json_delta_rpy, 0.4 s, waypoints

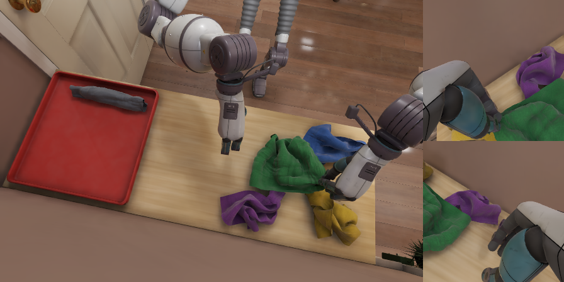R 753 -125 106, -1 8 -100, 100 0 -1, 32, tips 22 32 153, 29 84 155, 6 84 155. L 851 147 118, -3 -9 -100, -98 18 1, 0, tips 19 -49 154, 27 -60 154, 6 -59 154. Base. Camera 980 -177 765, -29 -1 -96, -14 99 3

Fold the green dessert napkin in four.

{"right": {"position": {"x": -0.1, "y": -0.1, "z": 0.3}, "thumb": {"thumb_x": 0.0, "thumb_y": -1.1, "thumb_z": 0.4}, "index": {"index_x": 0.0, "index_y": 0.3, "index_z": 0.0}, "middle": {"middle_x": 0.0, "middle_y": 0.2, "middle_z": 0.0}}, "left": {"position": {"x": -1.3, "y": -3.3, "z": 8.0}, "rotation": {"roll": 0.0, "pitch": -1.0, "yaw": 0.0}, "thumb": {"thumb_x": 5.3, "thumb_y": -28.9, "thumb_z": -11.3}, "index": {"index_x": 1.9, "index_y": 17.2, "index_z": -7.1}, "middle": {"middle_x": 0.7, "middle_y": 7.5, "middle_z": -4.2}}, "base": {"forward": -0.1, "left": 0.0, "turn_left": 0.0}}
